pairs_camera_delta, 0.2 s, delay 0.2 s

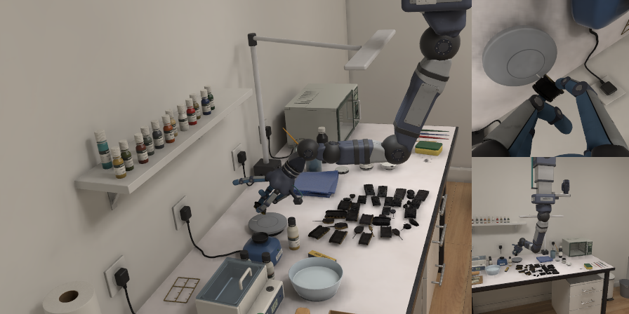R 84 159 1850, -57 72 40, -81 -56 -15, 70, tips 0 28 101, 23 1 151, 0 114 129, -23 0 151. Base. Camera 1731, -13 -91 -40

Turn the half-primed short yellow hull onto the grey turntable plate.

position x=-59 y=+25 z=+22 rotation rx=+0.5 ry=-2.6 rz=+5.8 grip=-1 thumb thumb_x=+0 thumb_y=+0 thumb_z=+0 index index_x=-5 index_y=+0 index_z=-1 middle middle_x=+0 middle_y=+1 middle_z=-1 ring ring_x=+5 ring_y=+0 ring_z=-2 | base forward=+0 left=+0 turn_left=+0.0
